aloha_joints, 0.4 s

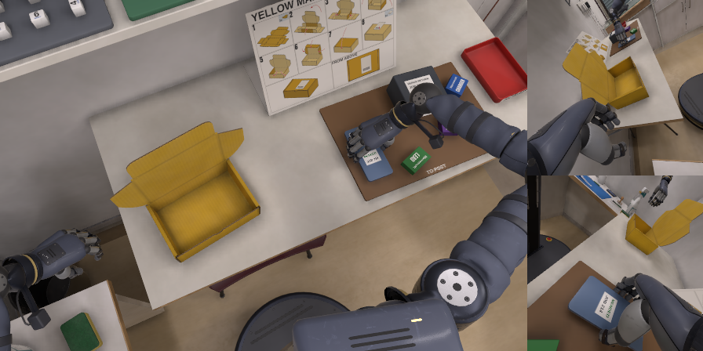R joints 78 80 -95 92 126 -64 -85, 434 -401 888, 0 0 -100, 13 99 0, 69, tips 15 4 125, 21 88 125, 4 89 125, -13 88 121, -28 87 109. L joints 74 74 -66 97 116 -75 -52, 486 338 1028, 0 -1 -100, -31 95 -1, 31, tips 15 -24 124, 21 -70 126, 4 -69 125, -13 -70 122, -28 -72 109. Torso joints 696. Base. Camera 173 81 1945, 31 -18 -94, -49 -87 0
[1.292, 1.295, -1.152, 1.691, 2.020, -1.313, -0.906, 0.32, 0.015, -0.024, 0.124, 0.021, -0.070, 0.126, 0.004, -0.069, 0.125, -0.013, -0.070, 0.122, -0.028, -0.072, 0.109, 1.353, 1.404, -1.666, 1.603, 2.202, -1.123, -1.491, 0.72, 0.015, 0.004, 0.125, 0.021, 0.088, 0.125, 0.004, 0.089, 0.125, -0.013, 0.088, 0.121, -0.028, 0.087, 0.109, 0.696, 0.000, 0.000, 0.000]

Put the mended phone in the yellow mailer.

[1.291, 1.297, -1.151, 1.692, 2.021, -1.313, -0.907, 0.32, 0.015, -0.024, 0.124, 0.021, -0.070, 0.126, 0.004, -0.069, 0.125, -0.013, -0.070, 0.122, -0.028, -0.072, 0.109, 1.366, 1.412, -1.655, 1.614, 2.197, -1.142, -1.472, 0.57, 0.016, 0.027, 0.124, 0.021, 0.076, 0.125, 0.004, 0.081, 0.125, -0.012, 0.084, 0.121, -0.028, 0.085, 0.109, 0.696, 0.000, 0.000, 0.000]
